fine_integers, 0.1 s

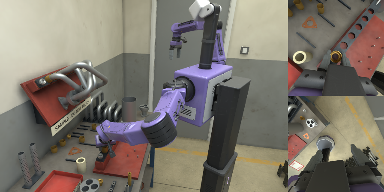R 468 -379 1267, 0 0 -100, 0 -100 0, 94. L 356 424 901, 50 -28 -82, -50 -87 -1, 34. Base. Camera -348 932 1523, 61 -71 -36, -75 -66 2
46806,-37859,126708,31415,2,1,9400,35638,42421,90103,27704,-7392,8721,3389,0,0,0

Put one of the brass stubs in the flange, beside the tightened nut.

46818,-37864,126701,31417,3,2,9400,35654,42429,89388,27729,-7383,8654,2419,7,0,5
